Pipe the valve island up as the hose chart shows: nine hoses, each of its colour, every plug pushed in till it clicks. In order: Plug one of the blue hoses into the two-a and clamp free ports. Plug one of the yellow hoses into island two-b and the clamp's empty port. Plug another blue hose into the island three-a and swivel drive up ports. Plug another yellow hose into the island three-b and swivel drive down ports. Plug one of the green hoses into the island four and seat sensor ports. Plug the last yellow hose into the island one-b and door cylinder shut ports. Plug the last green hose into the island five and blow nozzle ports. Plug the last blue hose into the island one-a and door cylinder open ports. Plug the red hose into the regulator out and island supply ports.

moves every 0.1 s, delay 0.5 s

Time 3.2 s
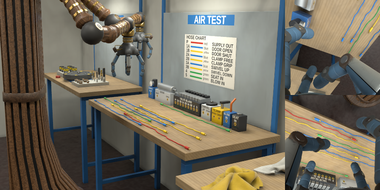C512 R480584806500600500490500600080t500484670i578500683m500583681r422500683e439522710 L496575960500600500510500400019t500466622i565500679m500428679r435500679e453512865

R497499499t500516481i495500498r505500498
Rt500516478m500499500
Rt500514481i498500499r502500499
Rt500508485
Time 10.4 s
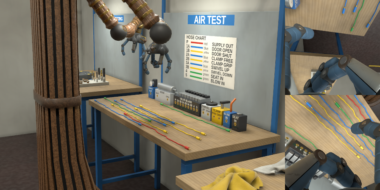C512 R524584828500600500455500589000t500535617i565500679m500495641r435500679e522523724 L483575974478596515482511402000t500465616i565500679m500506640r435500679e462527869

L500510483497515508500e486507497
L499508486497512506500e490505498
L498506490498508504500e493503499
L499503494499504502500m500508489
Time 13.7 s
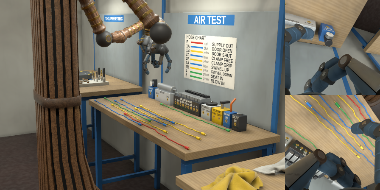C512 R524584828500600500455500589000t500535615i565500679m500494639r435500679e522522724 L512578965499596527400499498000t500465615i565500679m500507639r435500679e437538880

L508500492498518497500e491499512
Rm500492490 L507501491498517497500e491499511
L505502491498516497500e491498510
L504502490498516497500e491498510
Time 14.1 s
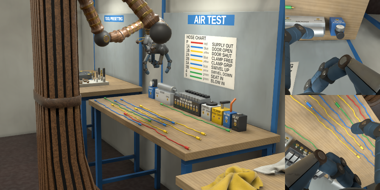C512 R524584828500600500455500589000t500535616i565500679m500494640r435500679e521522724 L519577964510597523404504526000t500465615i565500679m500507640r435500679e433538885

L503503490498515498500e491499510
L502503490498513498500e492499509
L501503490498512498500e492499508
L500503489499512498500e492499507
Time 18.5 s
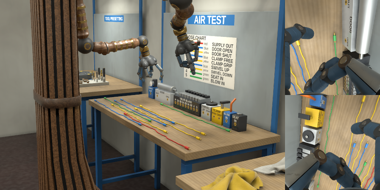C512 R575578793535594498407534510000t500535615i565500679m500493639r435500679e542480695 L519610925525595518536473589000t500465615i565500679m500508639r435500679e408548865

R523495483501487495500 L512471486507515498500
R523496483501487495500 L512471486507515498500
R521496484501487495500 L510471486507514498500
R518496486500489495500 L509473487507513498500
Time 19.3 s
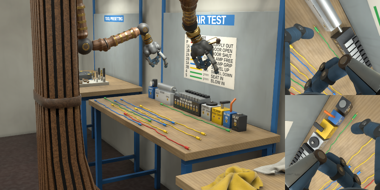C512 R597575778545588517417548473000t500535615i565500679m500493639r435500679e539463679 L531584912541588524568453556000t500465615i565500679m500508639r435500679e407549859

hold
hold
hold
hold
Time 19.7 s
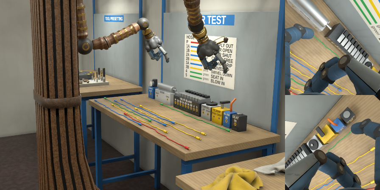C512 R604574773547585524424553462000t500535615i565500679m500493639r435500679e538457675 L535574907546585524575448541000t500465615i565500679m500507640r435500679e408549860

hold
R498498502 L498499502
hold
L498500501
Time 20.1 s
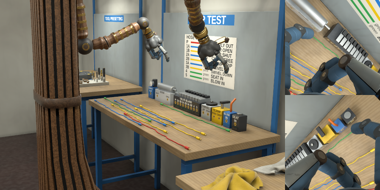C512 R605574773547585525425553461000t500535615i565500679m500493639r435500679e537456675 L535574907547585524575447539000t500465615i565500679m500508638r435500679e408549859

Lm500508489
hold
R498500500
R498502500 L498502500e500502508
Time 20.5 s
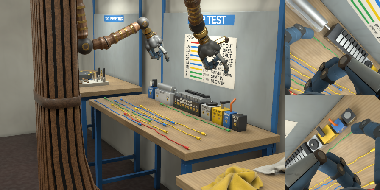C512 R605573773547585525425553461000t500535615i565500679m500493639r435500679e537457675 L535573907547585524575447539000t500465615i565500679m500508639r435500679e408549859

R498506501e501509502 L498506501e500506508
R499510501e501513502 L497511502e501511506
R499513501e501516502 L499514500e502515505
R498517500e501519502 L499518501e502518505
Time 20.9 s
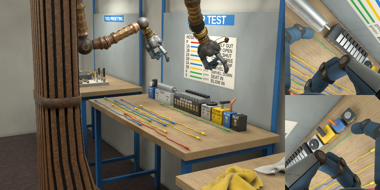C512 R605573773547585525425553461000t500535615i565500679m500493640r435500679e538456675 L535574907547585524575447539000t500465615i565500679m500508640r435500679e408549859

R498521500e501522502 L498521500e501520503
R498524501e502525503 L498524500e500521501
R498524501e502525504 L498525500e501521502
R498521500e502522503 L498522500e501521504
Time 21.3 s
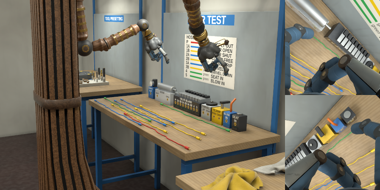C512 R605577773547585525425553461000t500535615i565500679m500493638r435500679e537460675 L535578907547585524575447539000t500465615i565500679m500508639r435500679e407552860

R498520500e502522502 L498521501e501521504
R498520501e501522502 L498520501e502520505
R498520501e502522503 L498520500e501520504
R499518500e502520502 L498519500e502520505
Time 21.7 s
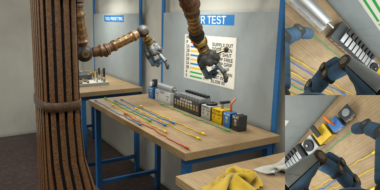C512 R605588773547585525425553461000t500535615i565500679m500493639r435500679e537469675 L535588907547585524575447539000t500465615i565500679m500508640r435500679e407560859

R499519500e502520502 L499520500e502520505
R498518500e502520502 L499519501e502520505
R498519501e502521502 L498520500e501520504
R499519501e502521502 L498520501e501520505
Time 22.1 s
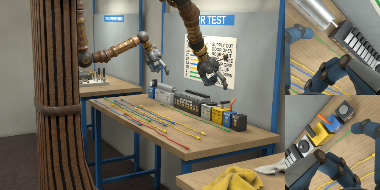C512 R604597773547585525425553461000t500535615i565500679m500493639r435500679e537479675 L535597907547585524575447539000t500465614i565500679m500508638r435500679e407570859

R498520500e502521503 L498520501e501520504
R498519500e502520502 L498520500e501520504
R498519501e502521502 L498520500e501520504
R499519500e502521502 L499519500e502520505
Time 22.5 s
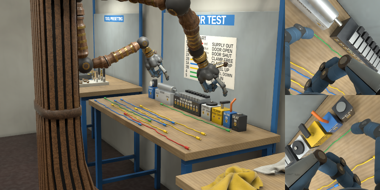C512 R605606773547585525425553461000t500535615i565500679m500493639r435500679e537488675 L535606907547585524575447539000t500465615i565500679m500508639r435500679e407579859

R499519500e502521502 L499520500e502520505
R499519500e502521502 L498520500e501520504
R498520501e502521502 L498520501e501520504
R498519501e502521502 L499520501e501520504
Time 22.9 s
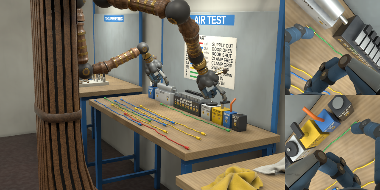C512 R605615773547585525425553461000t500535615i565500679m500493639r435500679e537497675 L535616907547585524575447539000t500465615i565500679m500508639r435500679e407588859

R498520500e501522502 L499520501e501520504
R499519500e501521502 L498519500e501520504
R499519500e502521502 L498520500e501520504
R499519500e502520502 L498520500e501520504
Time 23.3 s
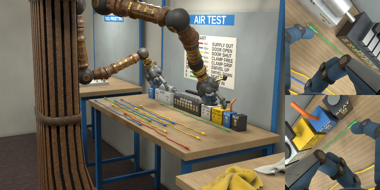C512 R605625773547585525425553461000t500535615i565500679m500493639r435500679e537507675 L535625907547585524575447539000t500465615i565500679m500508639r435500679e407597859

R498519501e502521502 L499520500e501520504
R498518501m500492489e502521502 L499519501e502520504
R498516500e502519502 L498517501e502520506
R499513500e502515501 L498513500e502519508
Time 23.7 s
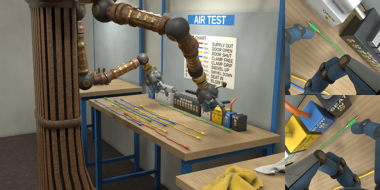C512 R605634773547585525425553461000t500535615i565500679m500493639r435500679e537516675 L535634907547585524575447539000t500465615i565500679m500508639r435500679e407606859

R499508500e502511502 L498509501e502513507
R499504501 L499505500e502506505
Le501501504
hold
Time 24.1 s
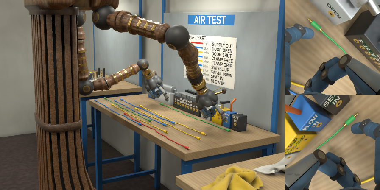C512 R604643773547585525425553461000t500535614i565500679m500492638r435500679e537525675 L535643907547585524575447539000t500465615i565500679m500508639r435500679e408615859

hold
hold
hold
hold
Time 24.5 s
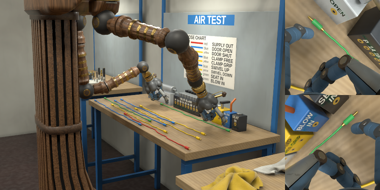C512 R605646773547585525425553461000t500535615i565500679m500493639r435500679e537530675 L535646907547585524575447539000t500465615i565500679m500508639r435500679e408622860

hold
hold
Le499499511
hold
Le498498513
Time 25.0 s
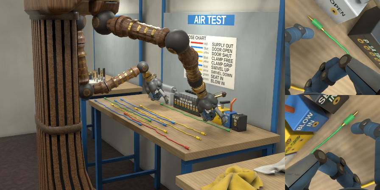C512 R605646773547585525425553461000t500535615i565500679m500492639r435500679e537530675 L535646907547585524575447539000t500465614i565500679m500508638r435500679e408621861

Le497498515
Le497498517
Le497498519
Le496497522
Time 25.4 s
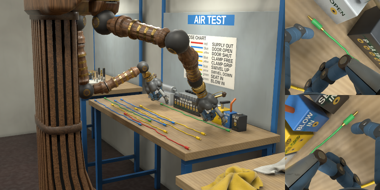C512 R605646773547585525425553461000t500535615i565500679m500492639r435500679e537530675 L535646907547585524575447539000t500465615i565500679m500508639r435500679e407621862

Le495496526
Le495495528
Le495494530
Le495492532
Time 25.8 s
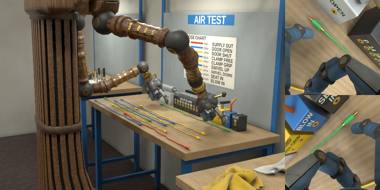C512 R605646773547585525425553461000t500535615i565500679m500492640r435500679e537530675 L535646907547585525575447539000t500465615i565500679m500508639r435500679e406621866

Le496491532
Le497490532
Le498489532
Le499488532
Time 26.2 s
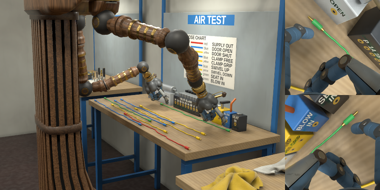C512 R605646773547585525425553461000t500535614i565500679m500492639r435500679e537530675 L535646907547585525575447539000t500465615i565500679m500508639r435500679e404620874

Le499487531
Le500486531
Le501485530
Le502484530
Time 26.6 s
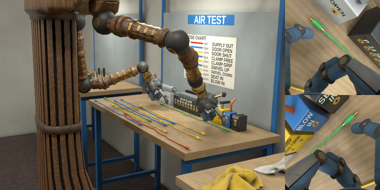C512 R605646773547585525425553461000t500535615i565500679m500492639r435500679e537530675 L535646907547585525575447539000t500465615i565500679m500508639r435500679e402616887

Le503483529
Le504482529
Le505481528
R500499501 L500499502e506483524
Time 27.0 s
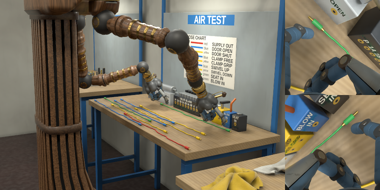C512 R605646773547585525425553461000t500535614i565500679m500492638r435500679e537530675 L535646907547584525575446539000t500465614i565500679m500508638r435500679e401611901

R505500503 L505501504e509489514
R511502506 L512502508e514494506
R518505510 L520504511e519495504
R522507512 L523507513e522495503
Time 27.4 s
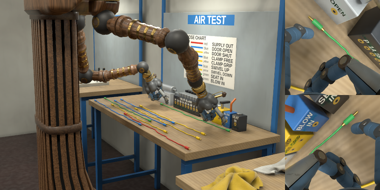C512 R605646773547585525425553461000t500535615i565500679m500492639r435500679e537530675 L535646907547584525575447539000t500465615i565500679m500508639r435500679e401604914

R519510511 L518511511e517497501
R512512507 L511513507e510500499
R504513503 L503513503e504502497
R499511500 L498512500e501503496
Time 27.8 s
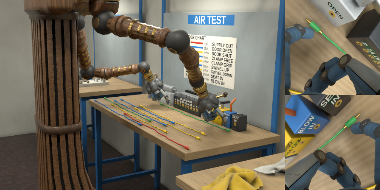C512 R607647775547585525425553461000t500535615i565500679m500492639r435500679e539530677 L538647909547585525575447539000t500465614i565500679m500508638r435500679e405598920

R496508499 L496509499e499503496
R494505497 L494504498e497503497
R487501493 L487501494e491504496
R479500489i500502500 L479501490i499498499r501500499e485506495
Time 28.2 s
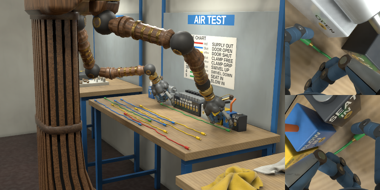C512 R616652779547585525425553461000t500535615i565500679m500492639r435500679e544532685 L547652913547585524576447539000t500465615i565500679m500508639r435500679e412597921

R472500487i500504500r500502500 L473500487r501498499e480506494
R470500486i501505500r500503500 L471500485r501497499e478505494
R471499486i501505500r500504500 L472499486i501497500r500498500e480504496
R476496488i501505500r500504500 L476496489i501500501r500500501e484502498
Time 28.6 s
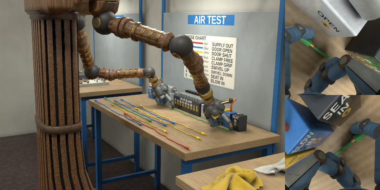C512 R615656778547585525425553461000t500535615i565499679m500492639r435499679e543536685 L546656913547585525575447539000t500465615i565501679m500508639r435500679e411599919

R485489493i501503500r500501500 L485489494e493499501
R494482499i500499500r500498500 L494483498e502497504
R499482501i500496500 L500482501i500501500r500501500e507497504
R501485501499500500500r500498500 L502485501e508498503
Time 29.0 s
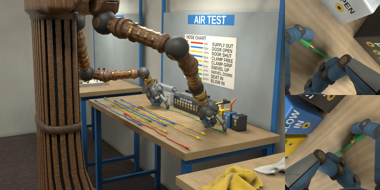C512 R605656773548584525425554461000t500535614i565500679m500492639r435500679e536538677 L536656907548584524575446539000t500465615i564499678m500508639r436499678e401601917

L500492501
R499497501
hold
hold
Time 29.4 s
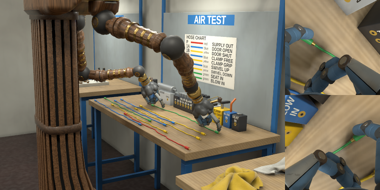C512 R598652770547584525425554461000t500535615i565504679m500492639r435502679e532535671 L529651904548584525575446539000t500465615i565499679m500508639r436499679e396601917

R497495501500502500500 L496496501499498501500
R494491502500505501500 L493492503499496501500
R490485504499508502500 L489486506499493501500
R486481506499511503500 L485481509499489502500
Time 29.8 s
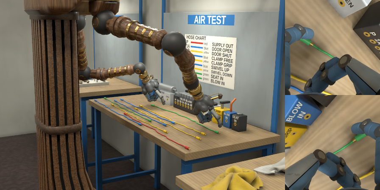C512 R599648770547585524425553461000t500535614i565501679m500492638r435500679e533532671 L530647904547585524575447539000t500465614i565500679m500508638r436500679e397601918

R481479508499514503500 L480479512498486503500e502505493
R478479510499516504500 L475480513497484503500e500506491
R474484511499517504500 L471485516497483503500e495506491
R471490512499517504500 L469492518497483503500e492506490
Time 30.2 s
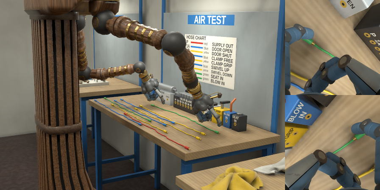C512 R598646770548585523423553464000t500535615i565501679m500492639r435500679e533532671 L528646905546585525574448541000t500465615i565500679m500508639r436500679e397601918

R469495513500517504500 L467496519496483503500e488506490
R468498514501518504500 L465498519496482502500e486506489
R467500514500518505500 L464500520496482502500e485506489
R466500514500517505500 L464500520496483502500e487506489
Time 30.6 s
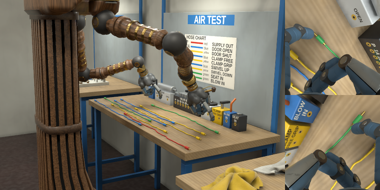C512 R591638773547588512415548480000t500535615i565500679m500492639r435500679e535532673 L520637910538588530566452557000t500465614i565500679m500508638r436500679e396602915

R466500514500517504500 L465500520496483503500e488505489
R467500513500517504500 L465500520496482503500e490504489
R468500513501517505500 L464500520496482503500e490504489
R467500513501517505500 L464500519496483502500e487499499
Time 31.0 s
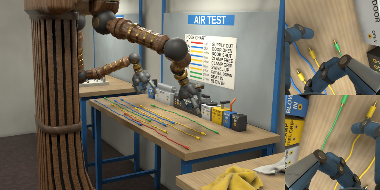C512 R578635778543590502410543503000t500535615i565500679m500492639r435500679e537540678 L506635918527590533551457575000t500465615i565500679m500508639r436500679e389605911

R467500513500517504500 L465499519496483502500e483490514
R467500513500517504500e504517525 L465500520496483503500e481483521
R469501512501517504500e512501524 L465500521496483502500e480481522
R472503511501517504500e515493523 L466501519496483502500e479481521
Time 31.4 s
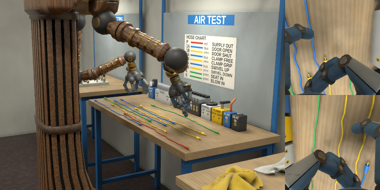C512 R564635784536593492411537527000t500535615i565500679m500492639r435500679e538552687 L490635927516593533530464588000t500465615i565500679m500508639r436500679e382607906

R476507509502516504500e512495519 L470504517495483502500e481481518
R480510507502516504500e505500514 L474508514495483501500e483482516
R483513505503517504500e497512508 L478512512496483500500e485487510
R485514505503517504500 L482514509496483499500e488491506
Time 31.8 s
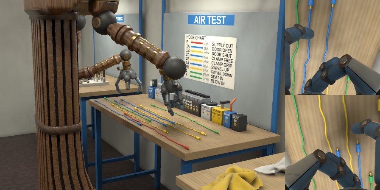C512 R549635789527595486419530550000t500535614i565500679m500492638r435500679e538562696 L475635935505595530507470595000t500465614i565500679m500508639r436500679e374604909

R487513504503515503500 L485514507496485499500e490492505
R489511503503512502500m500492489 L487512506497488499500e491491506
R492508501502509501500 L491508504498491499500e494492506
R495505500501506501500 L494504503498494500500e497493506
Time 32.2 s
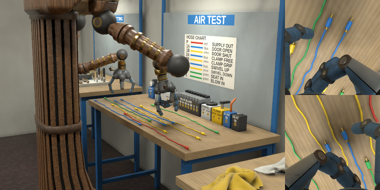C512 R539638794518597483433525570000t500535615i565500679m500492639r435500679e543561704 L462638943496597524482476595000t500465615i565500679m500508639r436500679e364596917

L497502501e500496504
Le500499502
hold
hold
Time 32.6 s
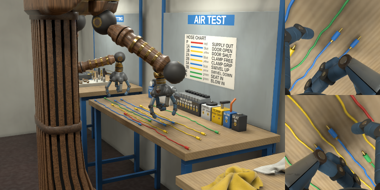C512 R533644796510598484450519585000t500535614i565500679m500492638r435500679e538570704 L455644947493598517461481590000t500465614i565500679m500508638r436500679e358592919

R499500499
hold
R500500499 L500499498
R500500498501500500500 L501499498
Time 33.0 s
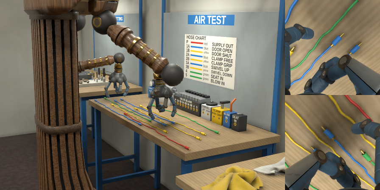C512 R531646797508598484455518587000t500535615i565500679m500492639r435500679e536572704 L453646948492599515456483588000t500465615i565500679m500508639r436500679e357590920

R500500498
hold
hold
hold
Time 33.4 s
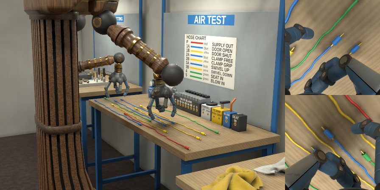C512 R531646797508598484455518587000t500535615i565500679m500492639r435500679e536572704 L453646948492599515456483588000t500465614i565500679m500508638r436500679e357590920

R497505497500501500500t500500501m500499498 L500504499501500499500t500501501m500501498e499497503
R494509496500503500500 L500509499t500500501e497494506
R493510495500504500500t500499503m500499498 L500511500t500500501e498493507
R493510495499503500500m500499498 L500511500500501499500t500501503m500501499e499493506
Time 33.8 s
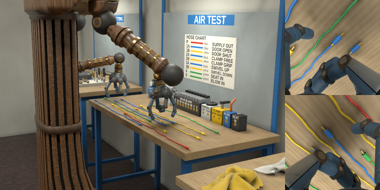C512 R531646796508599485455517588000t500535615i565500679m500492639r435500679e536572703 L454646948492599515456483588000t500465615i565500679m500508639r436500679e358590920

L500506499t500501503e499495504
R498501499500501500500t500499501 L500501499
Rt500500501 Lt500500501
hold
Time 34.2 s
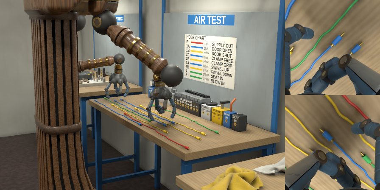C512 R530648796508599485457517588000t500535614i565500679m500493640r435500679e535573703 L454648948492598516456482588000t500465614i565500679m500507640r436500679e357588922

Rt500500501 Lt500500501
Rt500499503m500499498 L499499499
Rm500499498 Lt500500502
R500499499
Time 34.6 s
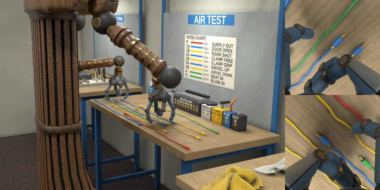C512 R529651795507598484459518590000t500535614i565500679m500493640r435500679e533574703 L454651948493598516456483588000t500465614i565500679m500507640r436500679e356586923

Rt500500501
Lt500500501
Rt500500501
Lt500500501
